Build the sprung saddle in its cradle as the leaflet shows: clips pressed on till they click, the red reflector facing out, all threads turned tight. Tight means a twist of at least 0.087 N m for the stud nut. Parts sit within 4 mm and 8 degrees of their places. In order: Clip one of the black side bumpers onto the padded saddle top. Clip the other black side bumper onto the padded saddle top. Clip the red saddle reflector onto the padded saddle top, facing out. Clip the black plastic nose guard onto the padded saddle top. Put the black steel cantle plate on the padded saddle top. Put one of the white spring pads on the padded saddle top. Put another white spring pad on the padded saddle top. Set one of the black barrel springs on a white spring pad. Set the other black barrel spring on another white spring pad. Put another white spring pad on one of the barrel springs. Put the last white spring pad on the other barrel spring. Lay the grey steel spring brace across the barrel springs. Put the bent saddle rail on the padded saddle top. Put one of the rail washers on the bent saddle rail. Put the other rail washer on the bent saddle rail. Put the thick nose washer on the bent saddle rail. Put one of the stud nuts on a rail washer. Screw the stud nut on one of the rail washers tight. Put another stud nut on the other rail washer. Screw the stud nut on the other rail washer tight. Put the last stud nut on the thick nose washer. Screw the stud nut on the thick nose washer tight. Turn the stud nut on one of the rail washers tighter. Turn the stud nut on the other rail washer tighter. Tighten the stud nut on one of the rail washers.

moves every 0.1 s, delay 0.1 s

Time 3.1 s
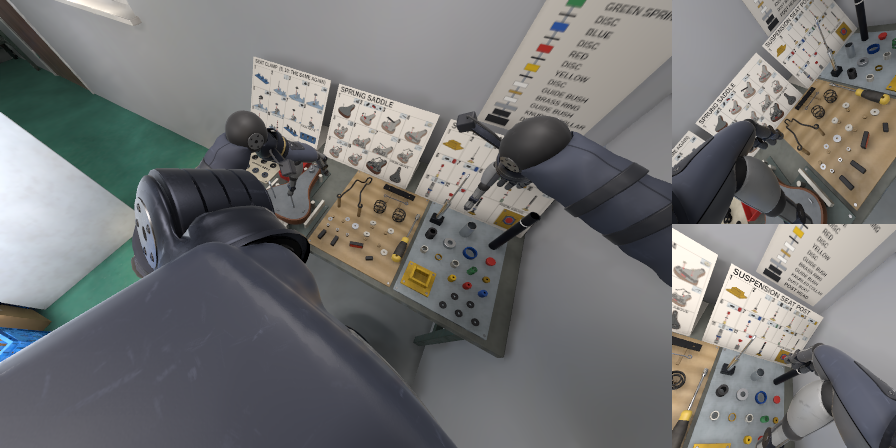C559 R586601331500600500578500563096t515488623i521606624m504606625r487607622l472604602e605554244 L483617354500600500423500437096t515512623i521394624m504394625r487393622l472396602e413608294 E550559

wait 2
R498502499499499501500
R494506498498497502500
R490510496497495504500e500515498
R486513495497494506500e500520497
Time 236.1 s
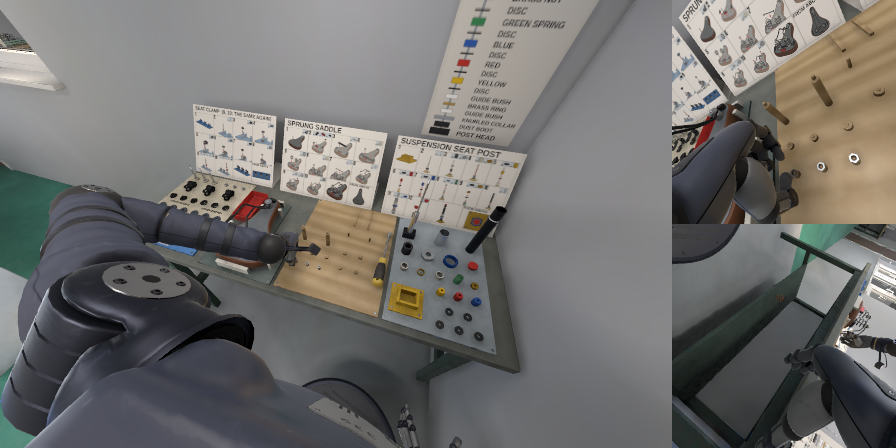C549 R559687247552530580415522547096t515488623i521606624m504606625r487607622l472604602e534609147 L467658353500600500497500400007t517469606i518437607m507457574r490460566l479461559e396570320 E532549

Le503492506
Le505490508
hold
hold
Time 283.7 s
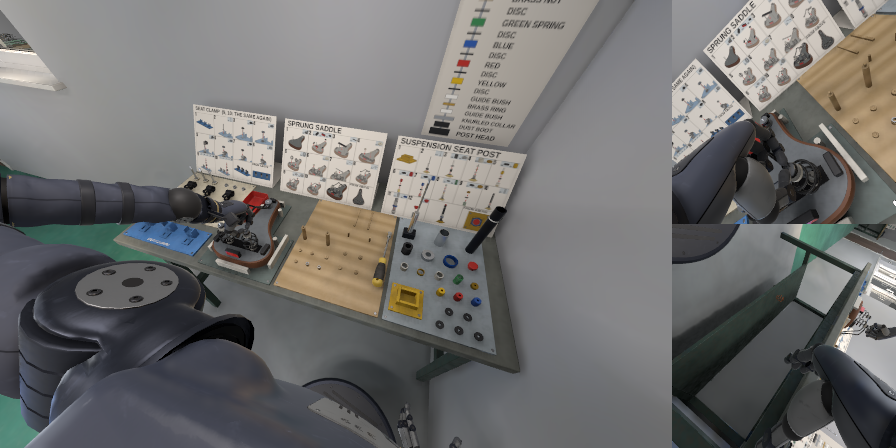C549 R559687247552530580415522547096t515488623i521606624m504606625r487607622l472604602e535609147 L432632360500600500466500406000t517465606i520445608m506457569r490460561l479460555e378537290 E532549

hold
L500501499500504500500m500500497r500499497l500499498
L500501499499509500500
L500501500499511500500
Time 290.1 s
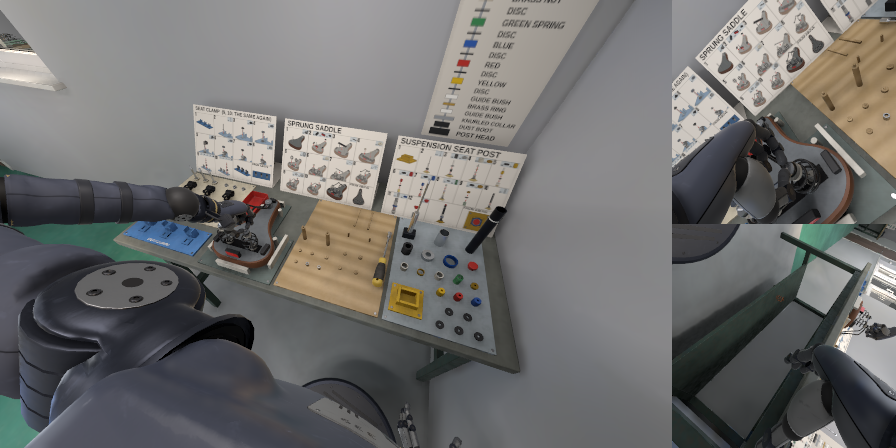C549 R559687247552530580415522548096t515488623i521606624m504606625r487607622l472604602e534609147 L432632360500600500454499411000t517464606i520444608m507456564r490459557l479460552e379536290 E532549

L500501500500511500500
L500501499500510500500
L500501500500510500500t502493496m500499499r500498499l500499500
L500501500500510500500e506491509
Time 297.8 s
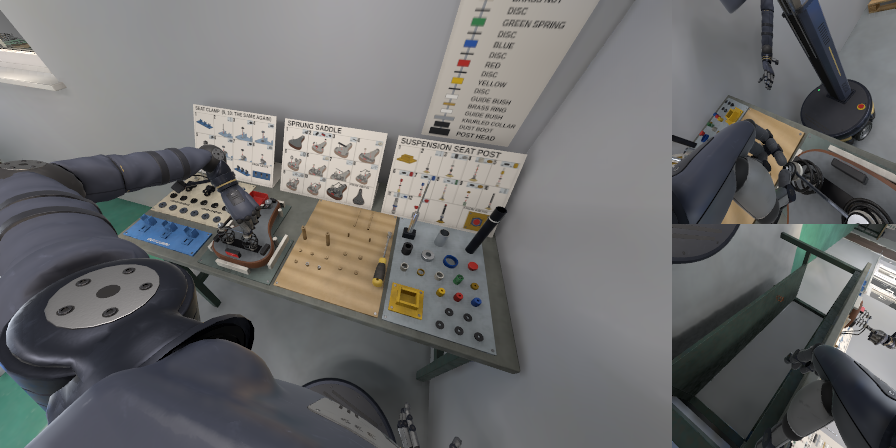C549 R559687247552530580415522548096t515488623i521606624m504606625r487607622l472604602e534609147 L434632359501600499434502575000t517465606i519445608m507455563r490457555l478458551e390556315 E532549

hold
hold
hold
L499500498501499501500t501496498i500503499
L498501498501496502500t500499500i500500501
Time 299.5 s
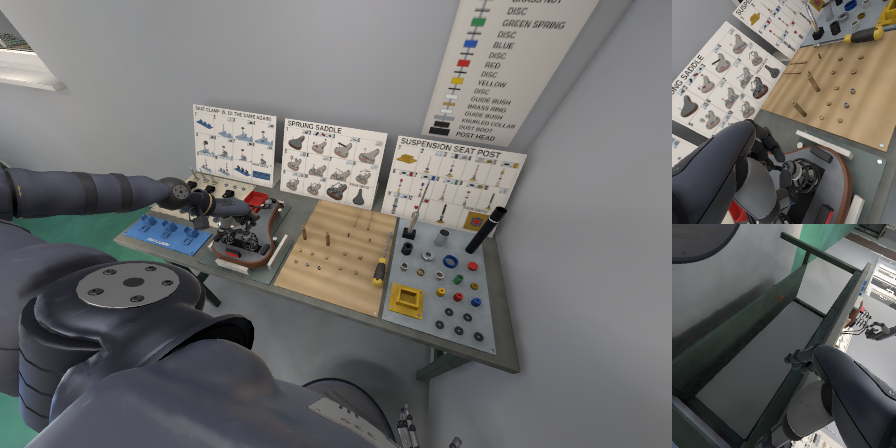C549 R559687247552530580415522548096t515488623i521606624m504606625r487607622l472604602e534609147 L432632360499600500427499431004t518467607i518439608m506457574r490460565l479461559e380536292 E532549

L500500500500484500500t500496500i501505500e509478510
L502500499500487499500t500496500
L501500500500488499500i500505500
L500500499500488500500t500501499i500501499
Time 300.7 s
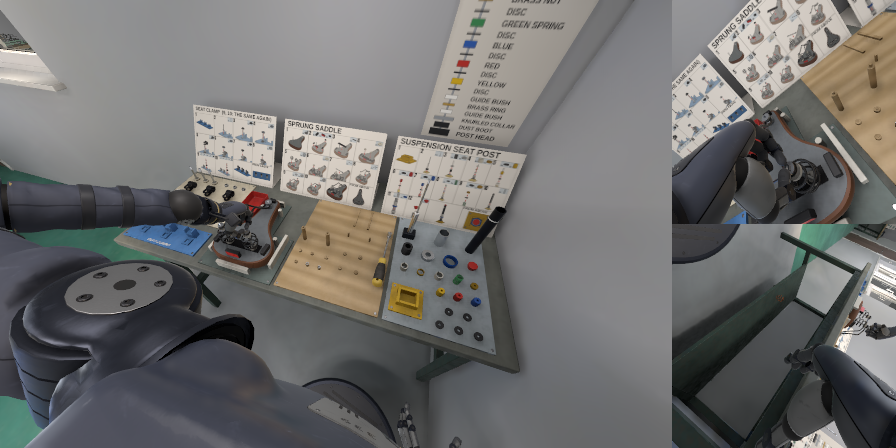C549 R559687247552530580415522548096t515488623i521606624m504606625r487607622l472604602e534609147 L432633360500600500470500405000t517464606i519444608m506457568r490460560l479460555e377540289 E532549

L500501500500506500500m500500497r500499497l500499498
L500501500500509500500
L500501500500510500500m500500497r500499498l500499498
L500501499499511500500
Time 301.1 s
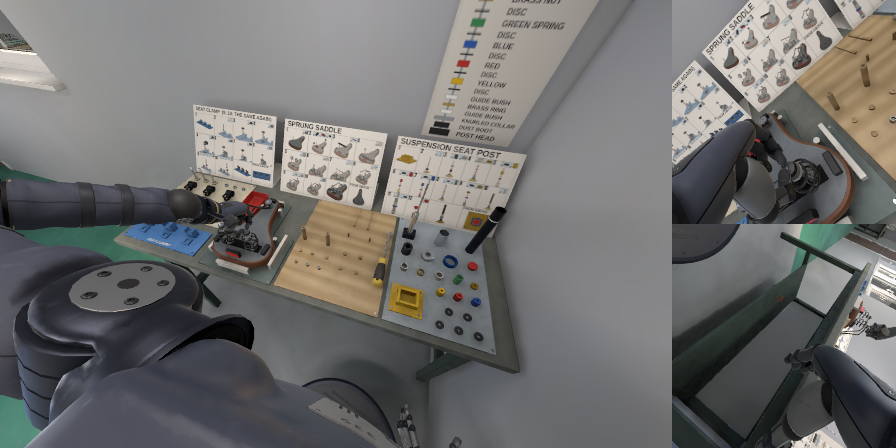C549 R559687247552530580415522548096t515488623i521606624m504606625r487607622l472604602e534609147 L432633360500600500460500408000t517464606i519444608m506457565r490459558l479459553e378538289 E532549

L500501499499511500500
L500501499500510500500m500499499r500499499l500499499
L500501499500510500500e505490507
L501501499500511500500
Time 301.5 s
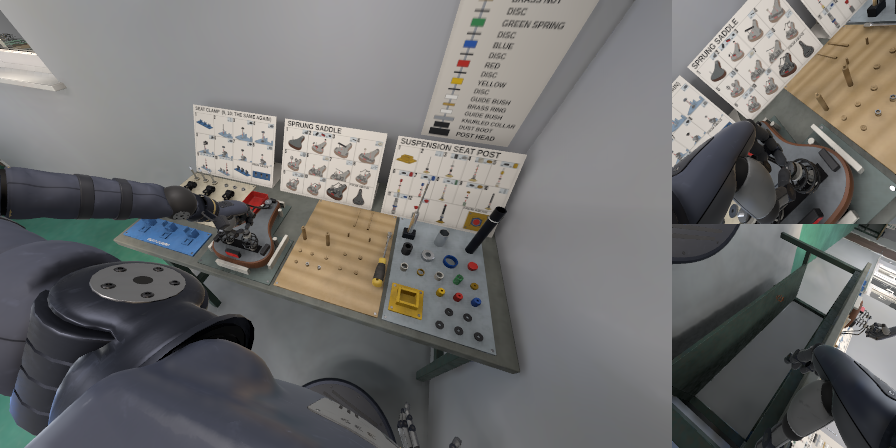C549 R559687247552530580415522548096t515488623i521606624m504606625r487607622l472604602e534609147 L432632360500600500447499415000t517464606i519444608m506456563r490458556l478458551e380533292 E532549

L500501499500511500500m500499499r499499499e508488511
L500501499500510500500
L500501500500512500500
L500501500500516500500
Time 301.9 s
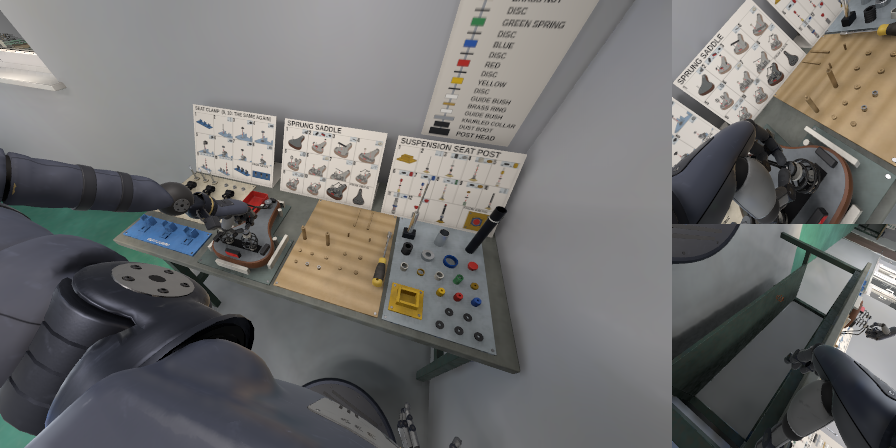C549 R559687247552530580415522548096t515488623i521606624m504606625r487607622l472604602e534609147 L432632360499600499434499425000t517464606i519444608m506455563r490457556l478458551e381531294 E532549

L500501499501519500500
L501501499500520500500
L501501499500519500500
L501501499500519499500
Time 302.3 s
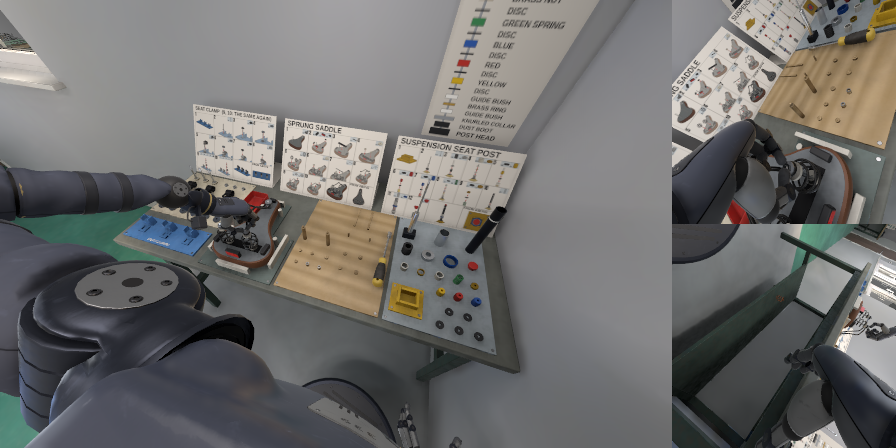C549 R559687247552530580415522547096t515488623i521606624m504606625r487607622l472604602e535609147 L433632360499600500416499446000t517464606i519444608m506455563r490457556l478458551e379540292 E532549

L501501499500528500500
L501501498500544500500
L502501498499555500500
L502501497499559500500
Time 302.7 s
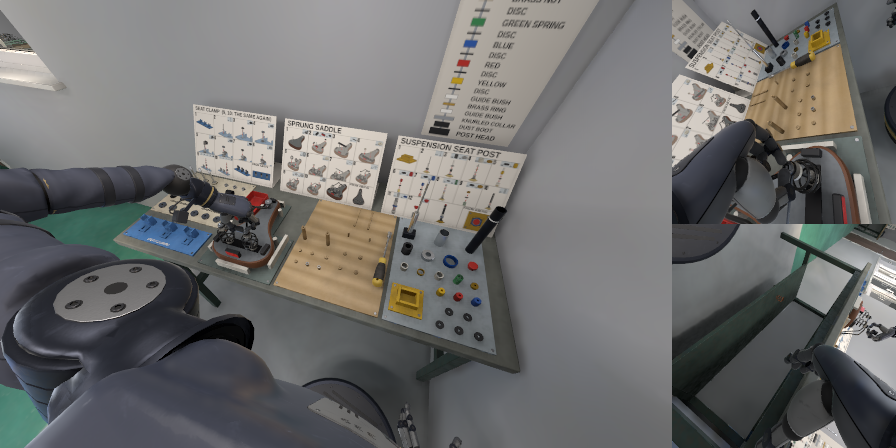C549 R559687247552530580415522547096t515488623i521606624m504606625r487607622l472604602e535609147 L433632360500600500400500491000t517462605i519444608m506455562r490457556l478458551e379546296 E532549

L501501498500558500500t501494497i502508496r500499500
L501501498500556500500
L500501498500543500500t500497498i501504498
L500501499500522501500t499500500i499500500r500501500
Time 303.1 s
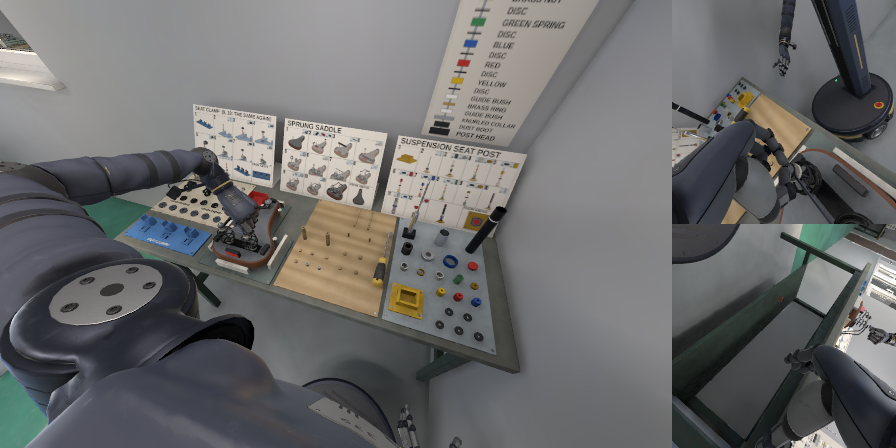C549 R559687247552530580415522547096t515488623i521606624m504606625r487607622l472604602e534609147 L434632359500600500426500567000t518463605i520445608m506455562r490457556l478458551e387554311 E532549

L500501500500494501500t500501500i499498500
L500500501500467500500t499502500i499497500
L499500501500450500500
L498499501500443500500t500502501
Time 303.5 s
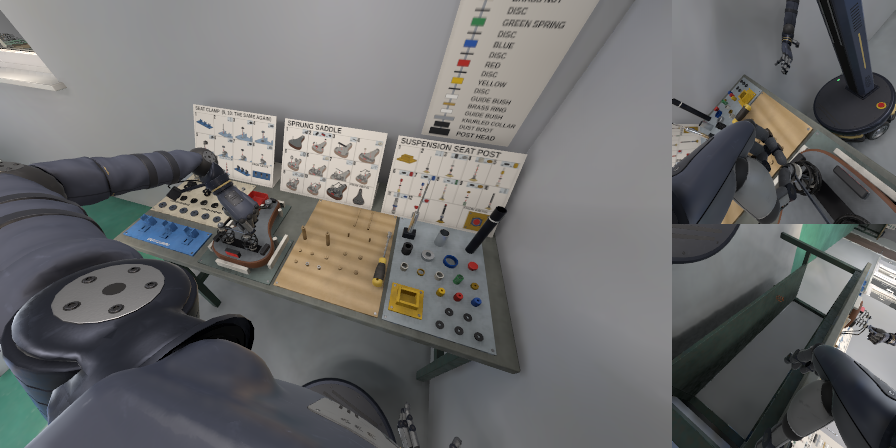C549 R559687247552530580415522548096t515488623i521606624m504606625r487607622l472604602e535609147 L434632359500600500409500541001t518464605i518442608m506455562r490458556l478458551e385552307 E532549

L498499501500441500500t500502501i500499500
L498499501501440500500i500498500m500500501e485479463
L499499501501449500500m500501505r500502503l500500503
L499498501501465499500m500501506r500501506l501502505
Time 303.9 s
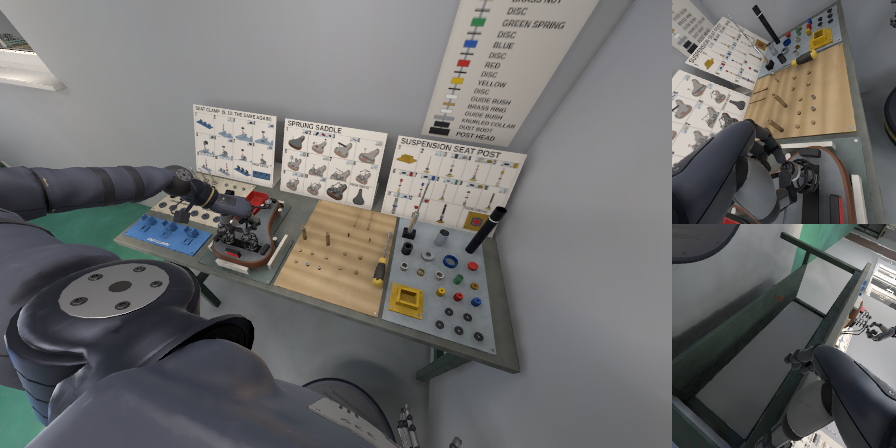C549 R559687247552530580415522548096t515488623i521606624m504606625r487607622l472604602e535609147 L433632360499600499408499461003t518466606i518440608m506455564r490458556l478458552e379543294 E532549

L499499501501477500500m500500506r500501505l500501503
L499500501501481500500m500500506l501502505
L500500500501482500500m500501505r500500502
L499500500501482500500m500501504r500500502
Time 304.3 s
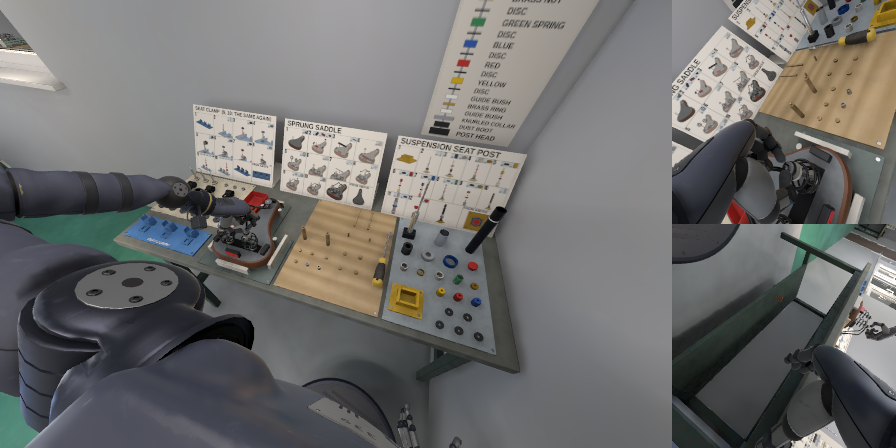C549 R559687247552530580415522548096t515488623i521606624m504606625r487607622l472604602e534609147 L432632360499600500424499435003t518466606i518439608m506456572r490459562l478460557e379537292 E532549

L499500500500483500500t500496501i500505500m500500503r500500504l500500502
L499500500500486500500e512476513
L501500499500489500500i501505500e508485508
L502500498499491499500t500498500i500501500
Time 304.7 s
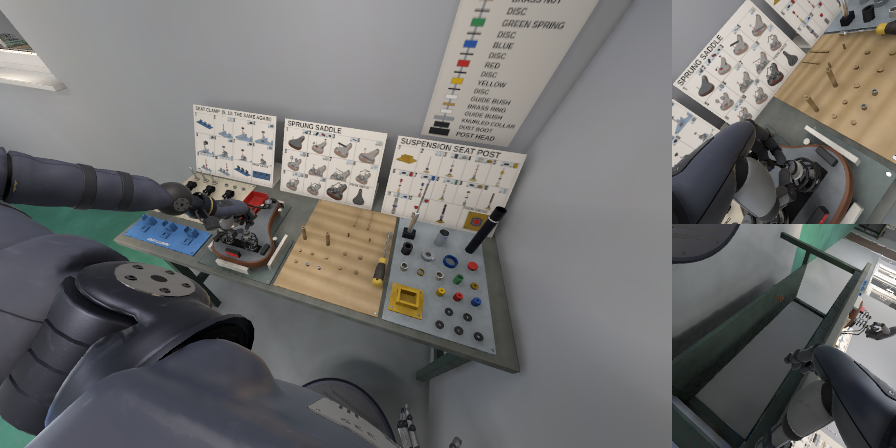C549 R559687247552530580415522548096t515488623i521606624m504606625r487607622l472604602e534609147 L432632359499600500439499420000t517463607i518443609m506456574r490460566l478461559e383528296 E532549

L500500499500491499500t500501498i500503498
L500500500500491500500t501498497i501505497m500500498r500500499l501500499
L499500501500490500500t501495496i502509495m500500497r500500497l501500497
L499501500500490500500t501494497m500500497e495509493
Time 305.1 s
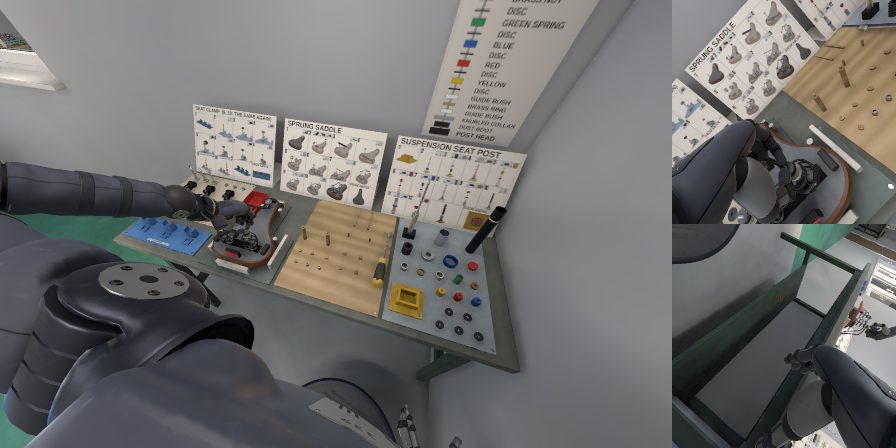C549 R559687247552530580415522548096t515488623i521606624m504606625r487607622l472604602e535609147 L432632360500600499451500413000t518464606i519443608m506456573r490460565l479460558e380534292 E532549

L500501500500491501500t501496498i501506497m500500497r500500497
L500501500500491501500t500497498i500505497m500500497r500500497l501500498
L500501500500490500500t501496498i501506497m500500497l501499498
L499501500500490500500t501495498m500500497r500500497l500500498
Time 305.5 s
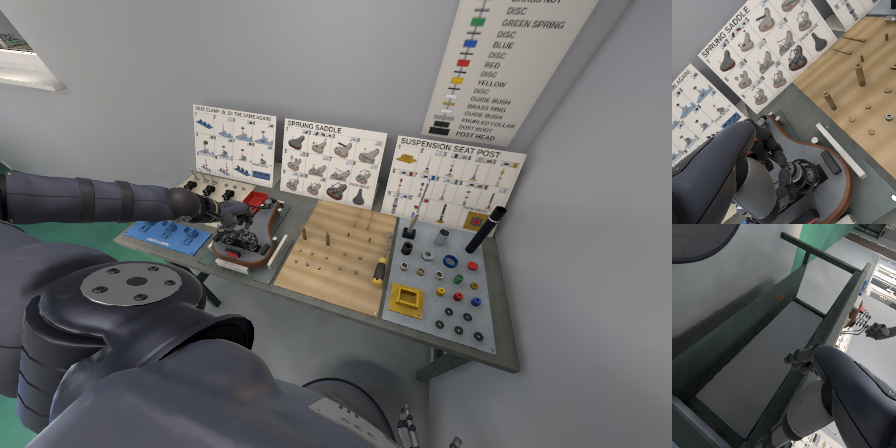C549 R559687247552530580415522548096t515488623i521606624m504606625r487607622l472604602e534609147 L432632360500600500464500407000t518465606i518443608m506456569r490460561l479460555e379537290 E532549

L499501500500493500500t501496498i501505497m500500497r500499497l500500498
L500501500500496500500t501495498i501506497m500500497l500500498
L500501499500501500500t501494498i501507496m500500497r500499497l500499498
L500501499500507500500t501493497m500500497l500499498
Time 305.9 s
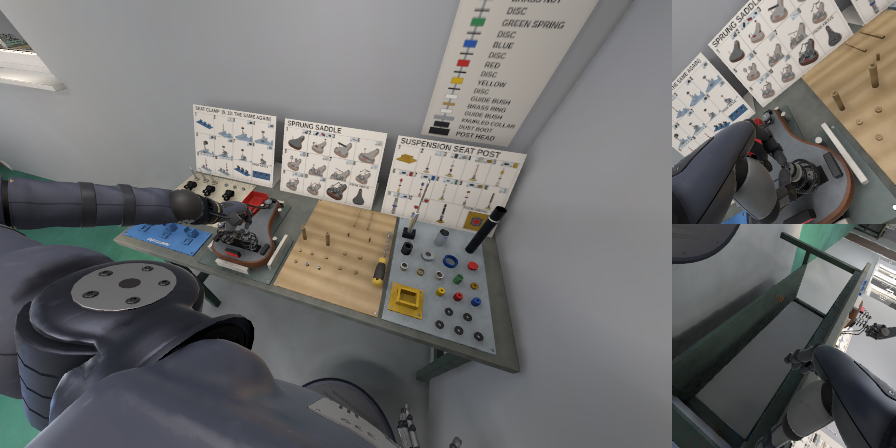C549 R559687247552530580415522547096t515488623i521606624m504606625r487607622l472604602e534609147 L432632360500600500469500405000t518465606i519443608m506456566r490459558l479460553e378538289 E532549

L500501500500510500500r500499498
L500501500500511500500i501508495m500499498l500499499
L500501499500511500500r499498499l500499499
L500501499500511500500
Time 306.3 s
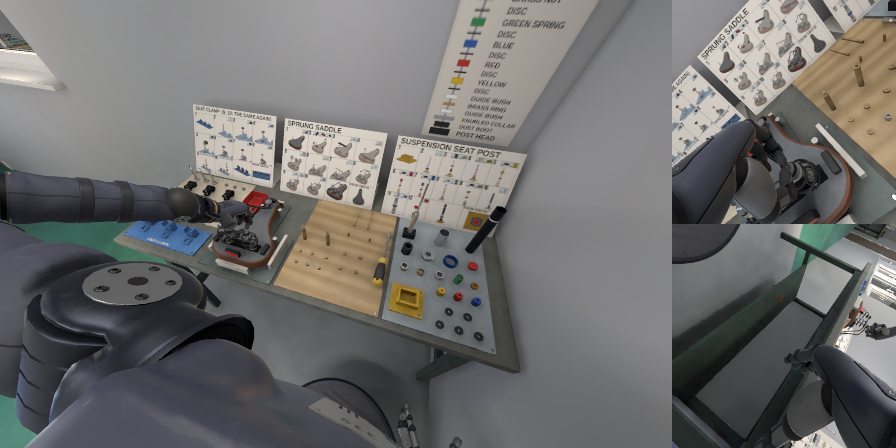C549 R559687247552530580415522548096t515488623i521606624m504606625r487607622l472604602e534609147 L432632360500600500457500410000t519464606i518443608m506456563r490458556l478459551e379536290 E532549

L501501499499511500500e506489509
L501501499499511500500
L500500499500510500500e508488511
L499500500501510501500e500501501
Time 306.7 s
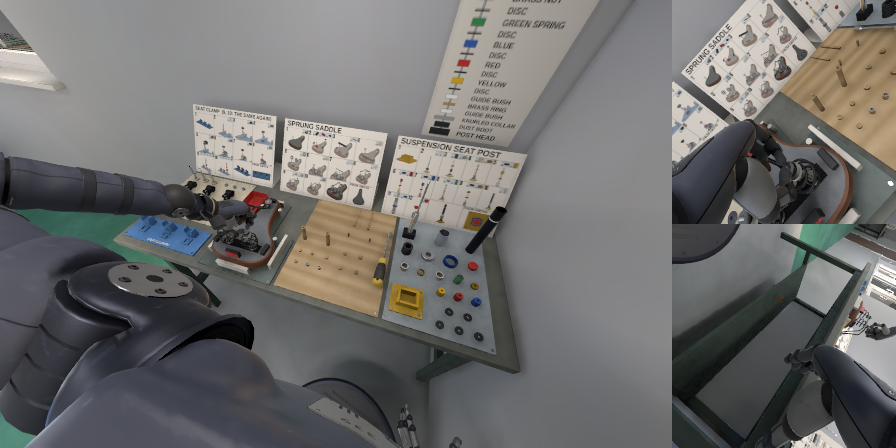C549 R559687247552530580415522548096t515488623i521606624m504606625r487607622l472604602e534609147 L432633360500600499442499419000t519464606i518443608m506455563r489457556l478458551e383529295 E532549

L500501500501511500500e492514491
L500500499500514499500
L501500499500517500500
L501501499500518500500
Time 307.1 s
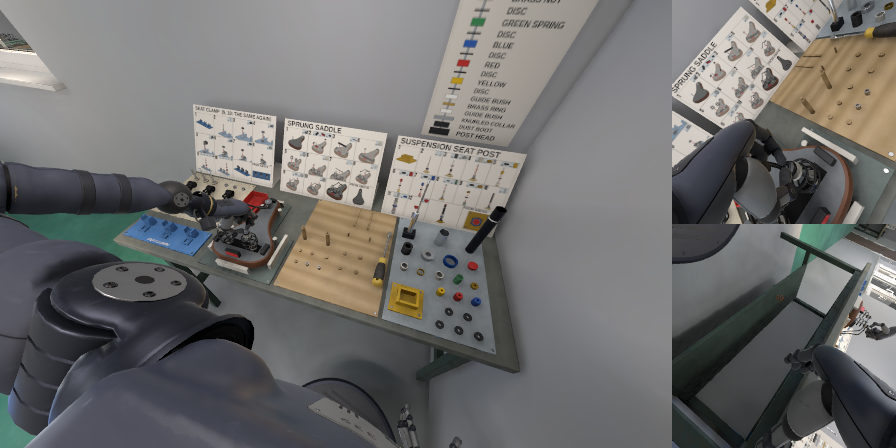C549 R559687247552530580415522548096t515488623i521606624m504606625r487607622l472604602e535609147 L432632360500600500427500432000t519464606i518443608m506455563r489457556l478458551e380536292 E532549

L501501499500517500500
L502500499500517500500
L501500499500518500500
L501501499499525500500
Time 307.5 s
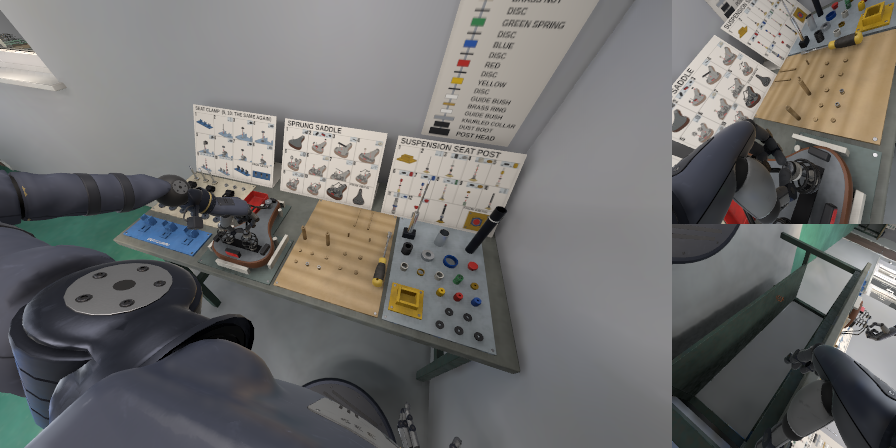C549 R559687247552530580415522547096t515488623i521606624m504606625r487607622l472604602e535609147 L433632360500600500412500453000t518464606i518444608m506455563r489457556l478458551e378543292 E532549

L502501499499541500500t499495498i501507496
L502501498500554500500
L502501498500558500500t500494497i502508496
L501501498500558500500
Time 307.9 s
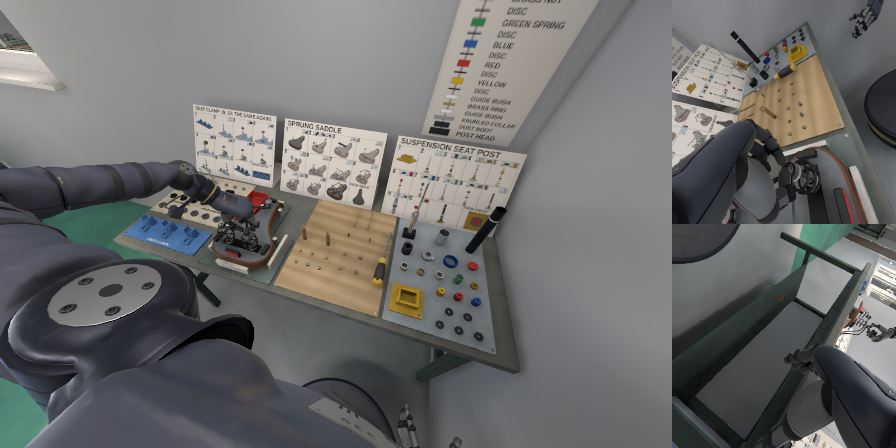C549 R559687247552530580415522547096t515488623i521606624m504606625r487607622l472604602e535609147 L433632359500600500402500521000t517465606i519444608m506455563r489457556l478458551e383551303 E532549

L501501498500556500500
L500501498500544501500
L500501499499523501500
hold
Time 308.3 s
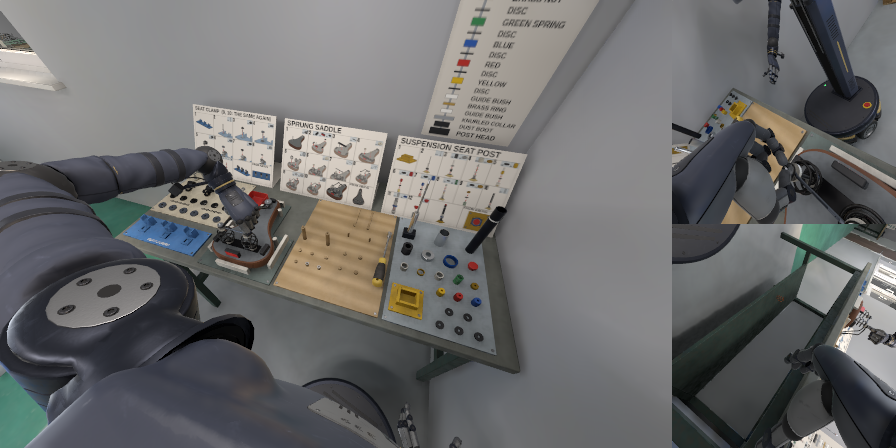C549 R559687247552530580415522547096t515488623i521606624m504606625r487607622l472604602e534609146 L434632359501600500431500573000t517465606i520445608m506455563r489457556l478458551e389555313 E532549

L499501499500501501500
hold
hold
hold
L499500499t501496498i500503498
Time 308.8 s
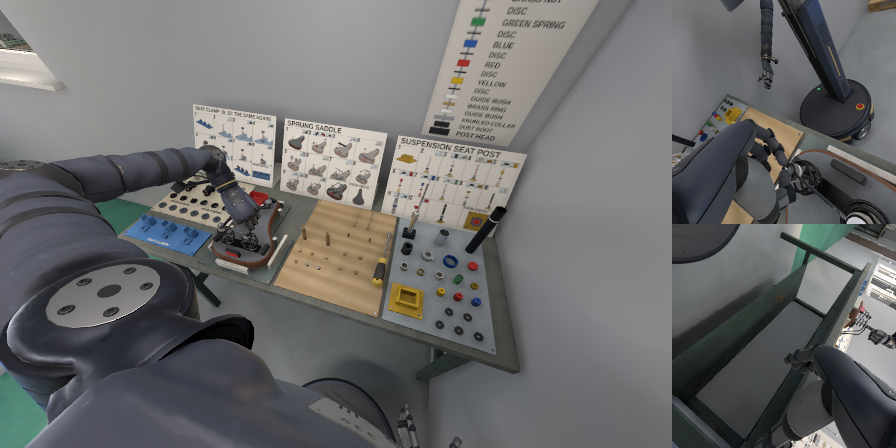C549 R559687247552530580415522548096t515488623i521606624m504606625r487607622l472604602e534609147 L434632359500600499433501574000t517465606i520445608m506455563r489457556l478458551e390556315 E532549

L499500499500496500500t500499500i500501500
L499500500501478500500t500501500i500499500
L499499501501457501500t500503501i500497500
L498498501500445501500t500503500
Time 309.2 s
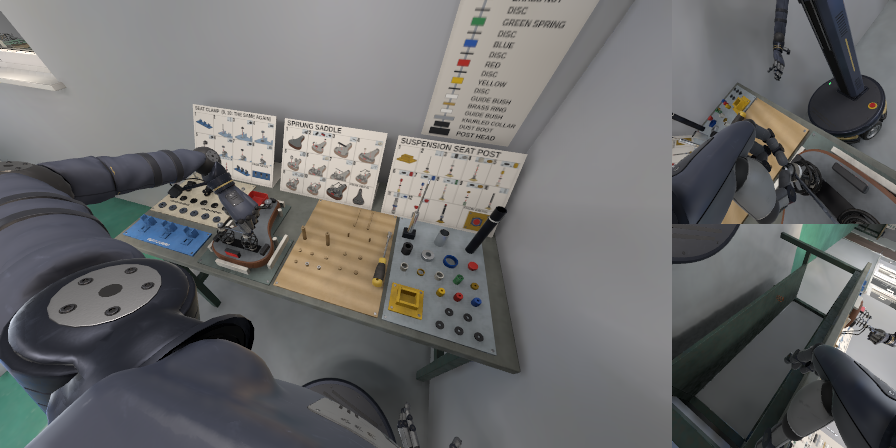C549 R559687247552530580415522548096t515488623i521606624m504606625r487607622l472604602e534609147 L433632359500600500414500550002t517466606i520444608m506455563r489457556l478458551e386553309 E532549

L498498501500441500500t500501500i499495500m500500502r500501501l500501501
L498499501501440500500i499497500m500501506r500501502e482480460
L498499501501443500500m500502507r500502506l501502505
L499499501501457499500m500501507r500501504l501501503
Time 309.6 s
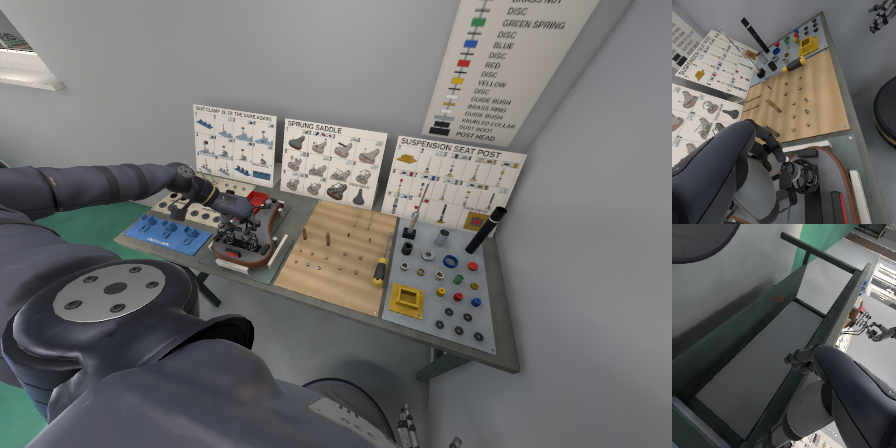C549 R559687247552530580415522547096t515488623i521606624m504606625r487607622l472604602e535609147 L433632359499600499405499469004t517467606i519440608m506456568r490458558l478459553e379545294 E532549

L499499501501471500500m500500506r501503504l501501506
L500500501501478500500i499500500r500501505
L500500501501481500500l501501504
L499500501501481500500t501499500m500500501l500500502
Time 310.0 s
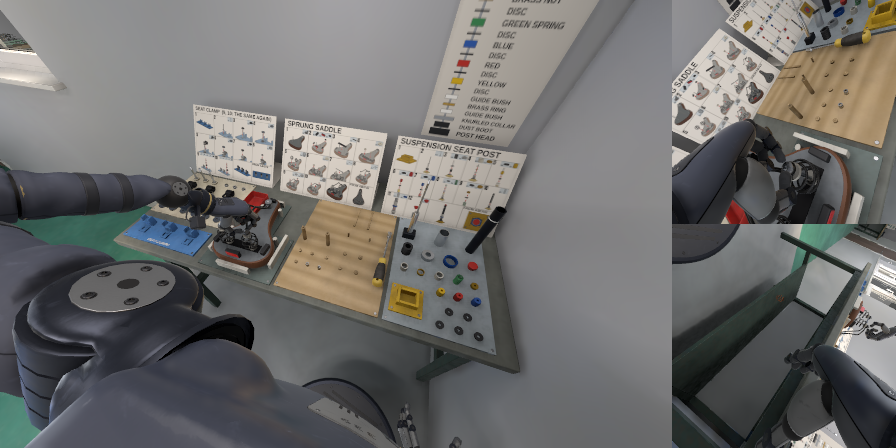C549 R559687247552530580415522548096t515488623i521606624m504606625r487607622l472604602e534609147 L432632359500600499423499437004t517467606i518440608m506457573r490460564l479461558e379538291 E532549

L499500500501481500500t501497500i501503500m500500501r500499502
L500500500500484500500t501495500i501505500e509479510
L501500499499487500500t500496500r500500501
L501500499500488500500i500505500
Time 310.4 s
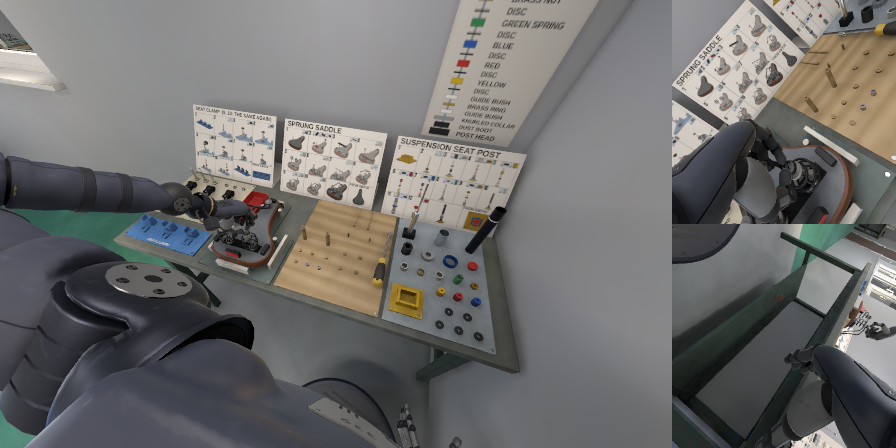C549 R559687247552530580415522548096t515488623i521606624m504606625r487607622l472604602e534609147 L432632360499600499440499420000t518464607i519443608m506457574r490460566l478461559e382530294 E532549

L500500499500488500500t500501499i500502499
L499500500500488500500t501498497i501505497m500500498r500500498l501500499
L499501500500488500500t501495496i501507495m500500497r500500497l501500497
L499501500500488500500t501494496m500500497
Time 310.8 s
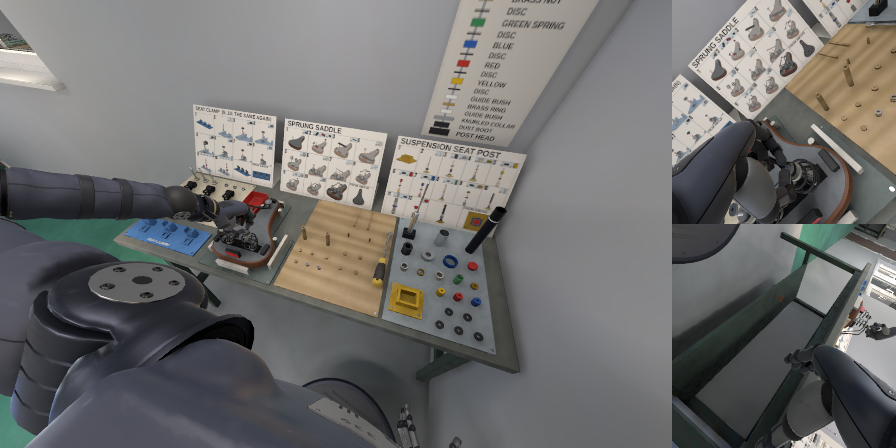C549 R559687247552530580415522548096t515488623i521606624m504606625r487607622l472604602e534609147 L432632360500600499453499412000t518464605i519443608m506457573r490460565l479461559e380534291 E532549

L499500499500488500500t501494498i502508496m500500497r500500497
L499500499500488500500m500500497r500500497l501500498
L499500499500492500500m500500497l501499498
Lm500500497r500500497l500499498
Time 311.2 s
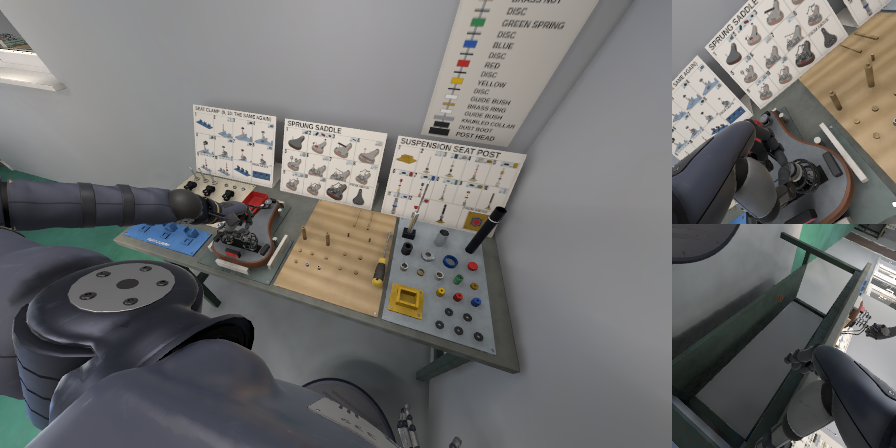C549 R559687247552530580415522547096t515488623i521606624m504606625r487607622l472604602e534609147 L432633360500600500469500405000t518462605i520444608m506456569r490460562l479460556e378539289 E532549

Lt500495497i500508495m500500497r500500497l500500498
L500500500500500500500m500500497l500500498
Lm500500497r500499497l500499498
Lm500500497l500499498
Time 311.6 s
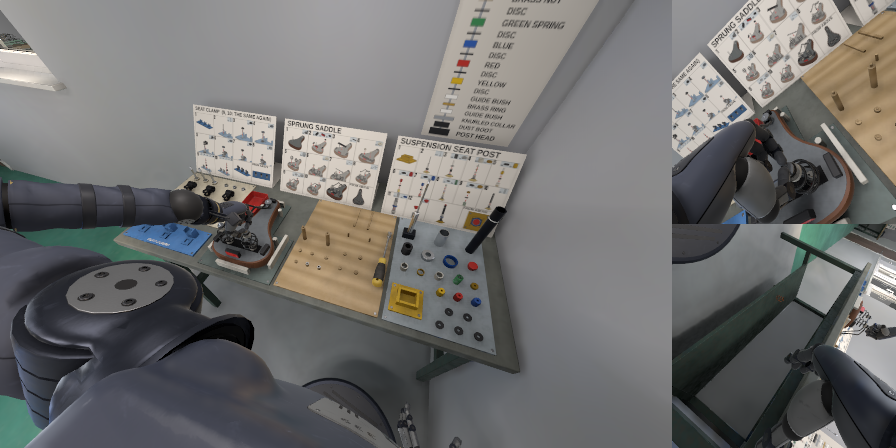C549 R559687247552530580415522547096t515488623i521606624m504606625r487607622l472604602e534609147 L432632360500600500470500405000t518463605i519444608m507456565r490460558l479460553e378540289 E532549

Lm500499498
Lr500499499l500499499
Lm500499499l500499499
Lt500496498i501505497
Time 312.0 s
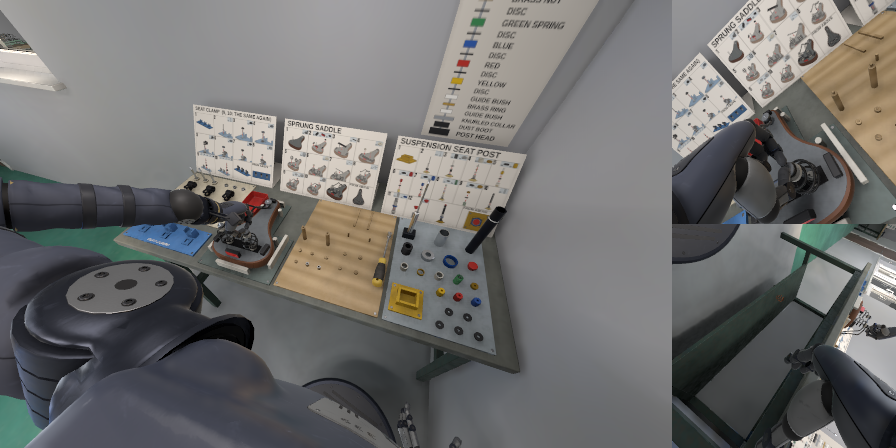C549 R559687247552530580415522548096t515488623i521606624m504606625r487607622l472604602e534609147 L432632360500600500470500405000t518463605i519445608m507455563r490459557l478458551e378540289 E532549

Lt500499499i500502499l500501500
Lt500501500i500499500m500501501r500501500
Lt500503500i500497500
Lt500504501i500496500
Lt500503501i499495500m500500503r500501502l501500501
Lm500500506r500500505l501501505
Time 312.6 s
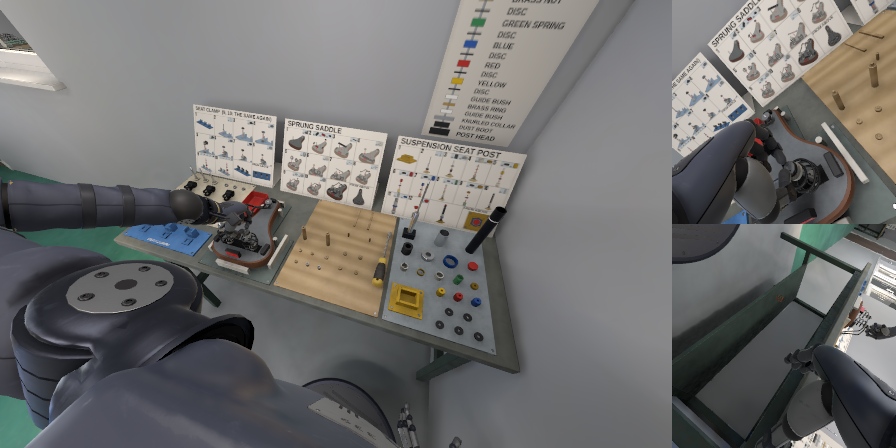C549 R559687247552530580415522548096t515488623i521606624m504606625r487607622l472604602e534609147 L432633360500600500470500405002t518466606i518441608m507456564r490460557l478459551e378539289 E532549

Lm500500506
L501500500500502500500t500501501m500500506r500500503l500501503
L500500499500511500500m500500505r500500502l500500502
L500500498500519500500m500501503r500500502l500500502
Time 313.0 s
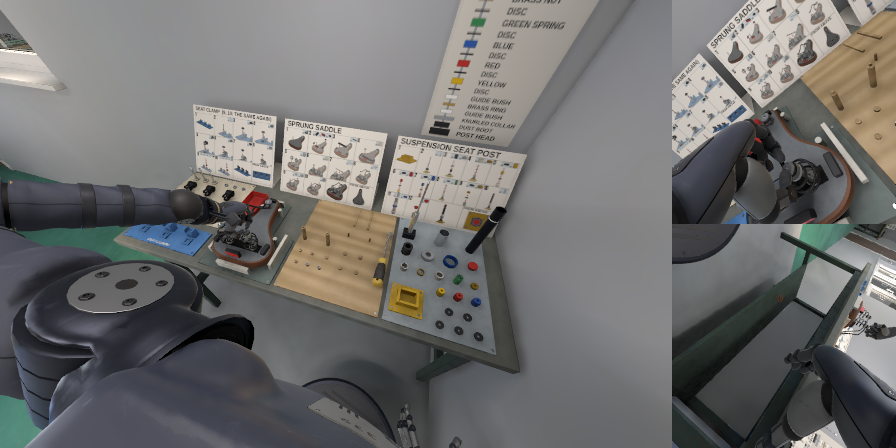C549 R559687247552530580415522548096t515488623i521606624m504606625r487607622l472604602e534609147 L432633359500600499463499407004t518467606i518439608m507457572r490460562l478460556e378538289 E532549

L500499499500522500500m500500502r500500502e509479512
L501499500500519500500r500500502l500500502e510480514
L500499501501514500500m500499501r500500502e508487511
L500500501501511500500r500500502
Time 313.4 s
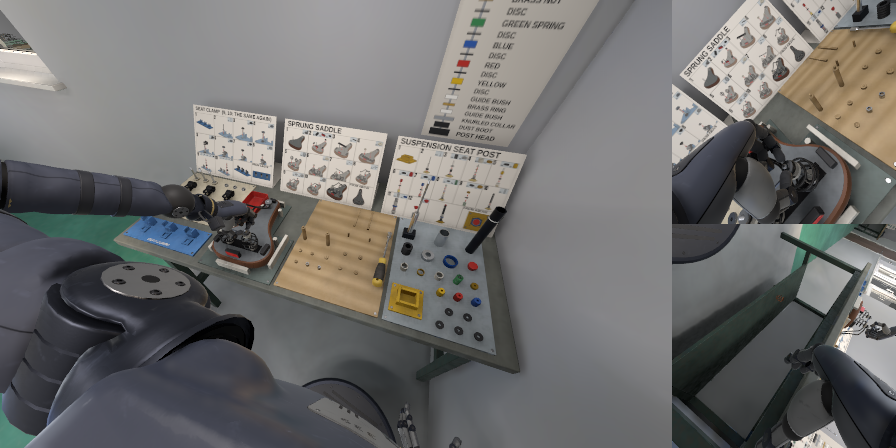C549 R559687247552530580415522548096t515488623i521606624m504606625r487607622l472604602e534609147 L432632359499600500440499420004t518467607i518439608m507457574r490460564l478460558e382530294 E532549

L500500501500510500500
L500500500500510500500l501501501
L501500499500511499500
L501500500500511500500
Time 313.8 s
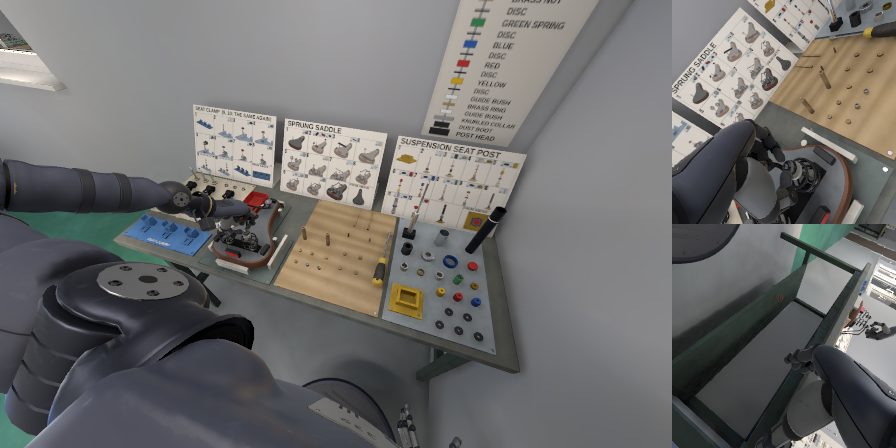C549 R559687247552530580415522548096t515488623i521606624m504606625r487607622l472604602e534609147 L432632359500600500428500430005t518467607i518439608m507456574r490460566l479461560e380535292 E532549

L501500500500517500500
L501501499499527500500
L502500500500527500500t500495500i501505500
L501500500500515500500
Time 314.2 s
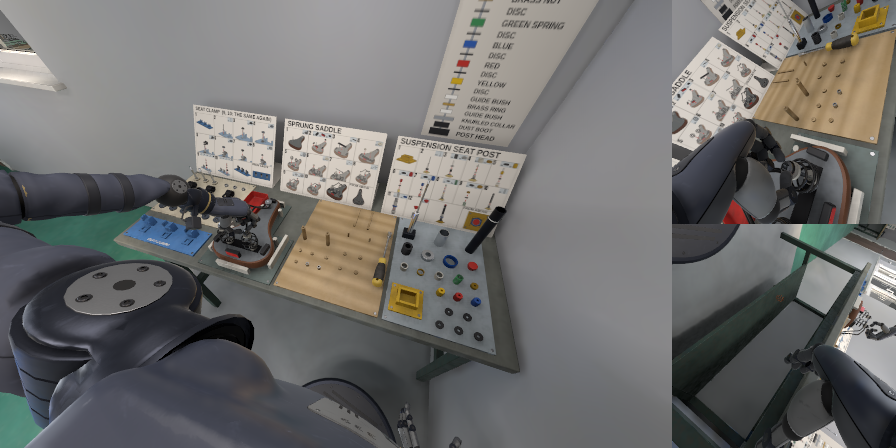C549 R559687247552530580415522547096t515488623i521606624m504606625r487607622l472604602e535609147 L433632359500600500410500456003t518466607i518439608m507456574r490460566l479461560e378543292 E532549

Li501505500
Li501505500
L499500500t500499497i500505497
Lt501489492i502513491m500500497r500499498l500500498
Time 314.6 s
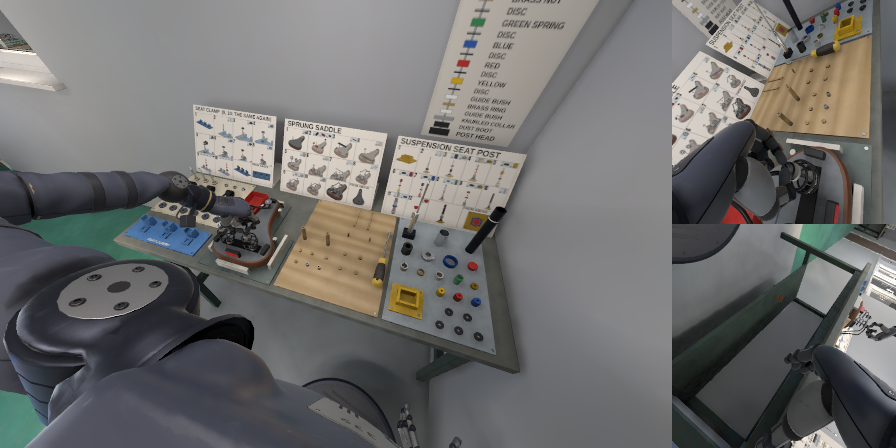C549 R559687247552530580415522547096t515488623i521606624m504606625r487607622l472604602e534609147 L433632359500600500408500460000t518463607i519443609m507456574r490460566l479461560e378544293 E532549

Lt503481486i504520484r500500497
Lt503478484i505522482m500500497l501500497
Lt502480487i502520486m500500497r500500497
Lt502481488m500500497r500500497l501499497
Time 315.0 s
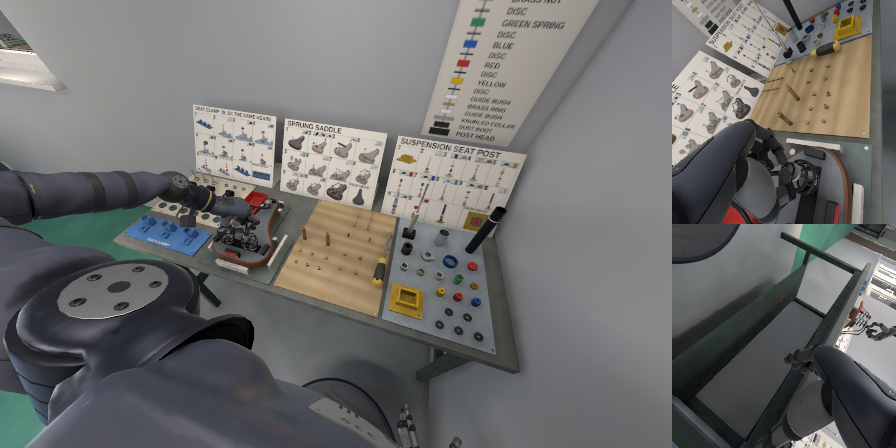C549 R559687247552530580415522548096t515488623i521606624m504606625r487607622l472604602e534609147 L433633359500600499408500460000t517463606i519443609m507456570r491460563l479461557e378544293 E532549

Lt504479486i505522484m500500497
Lt504477483i505524481m500500497r499500497l500500498
Lm500500497l500500498
Lm500500497r500499497l500500498
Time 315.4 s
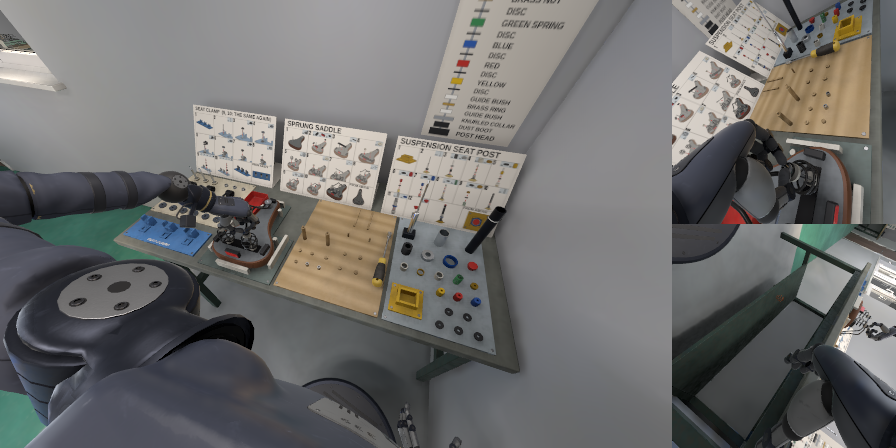C549 R559687247552530580415522548096t515488623i521606624m504606625r487607622l472604602e534609147 L433633359500600500408500460000t517463607i519443609m507456567r490460559l479461554e378544293 E532549

Lm500500497l500499498
hold
Lm500499498r499499498l500499499
hold
hold
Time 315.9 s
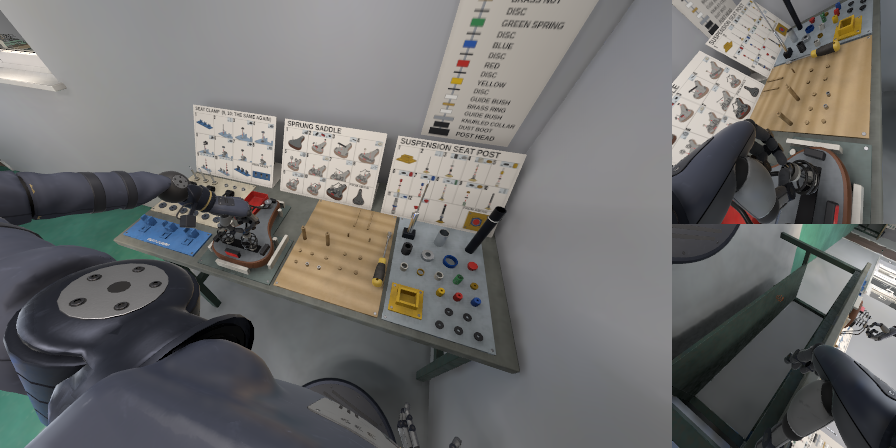C549 R559687247552530580415522548096t515488623i521606624m504606625r487607622l472604602e534609147 L433633359500600500408500460000t517463607i519443609m507455563r490458556l478459551e378544293 E532549

Lr500498499l500499499
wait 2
L499500500501510500500
L500500500500520500500
L500500500500524500500
L500500500500524500500
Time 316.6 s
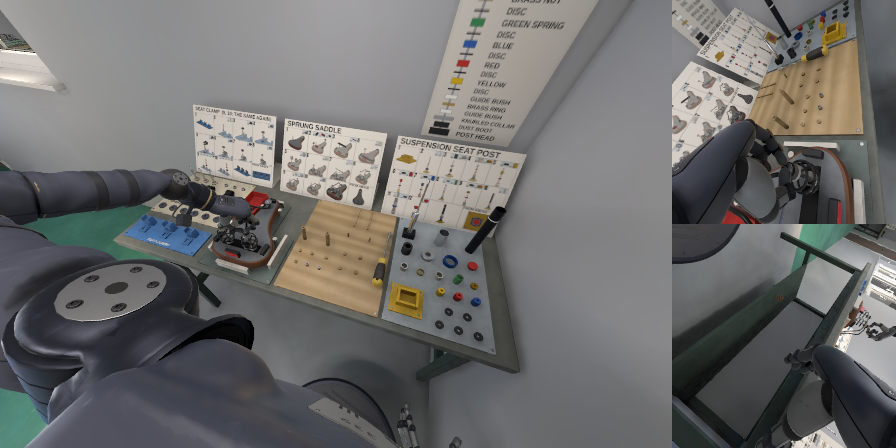C549 R559687247552530580415522548096t515488623i521606624m504606625r487607622l472604602e534609147 L433632359500600500403500477000t518464607i519444609m507455563r490457556l478458551e379547296 E532549

L500500499500524500500
L500500499500524500500
L501500499500524500500t503480487i505521484m500500499
L501500499500524500500t502484490i504517487m500499498r500499499l500499499
